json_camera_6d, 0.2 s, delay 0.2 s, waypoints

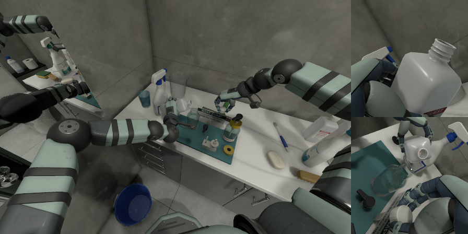R 216 -36 603, 2 66 75, -89 -34 32, 22, tips 13 21 104, 20 54 105, 5 56 105, -9 36 47. L 5 -52 662, 21 -10 97, 24 97 5, 59, tips 14 -5 105, 17 -76 105, 3 -76 105, -10 -75 102. Base. Head -12 48. Camera 606, 0 -67 -75
{"right": {"position": [0.216, -0.036, 0.603], "rotation": [-0.462, 0.668, -0.584, -0.887, -0.336, 0.317], "gripper": 0.022, "thumb": [0.013, 0.021, 0.104], "index": [0.020, 0.054, 0.105], "middle": [0.005, 0.056, 0.105], "ring": [-0.009, 0.036, 0.047]}, "left": {"position": [0.005, -0.052, 0.662], "rotation": [0.949, -0.219, -0.226, 0.236, 0.970, 0.052], "gripper": 0.059, "thumb": [0.014, -0.005, 0.105], "index": [0.017, -0.076, 0.105], "middle": [0.003, -0.076, 0.105], "ring": [-0.010, -0.075, 0.102]}, "base": [0.000, 0.000, 0.000], "head": [-0.208, 0.839]}

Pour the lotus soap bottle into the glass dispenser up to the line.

{"right": {"position": [0.216, -0.036, 0.602], "rotation": [-0.462, 0.667, -0.584, -0.887, -0.340, 0.313], "gripper": 0.007, "thumb": [0.013, 0.038, 0.099], "index": [0.019, 0.048, 0.103], "middle": [0.005, 0.047, 0.101], "ring": [-0.009, 0.036, 0.047]}, "left": {"position": [0.005, -0.056, 0.656], "rotation": [0.999, -0.036, -0.036, 0.040, 0.991, 0.131], "gripper": 0.044, "thumb": [0.013, -0.032, 0.101], "index": [0.017, -0.061, 0.105], "middle": [0.003, -0.067, 0.104], "ring": [-0.011, -0.072, 0.102]}, "base": [0.000, 0.000, 0.000], "head": [-0.196, 0.830]}
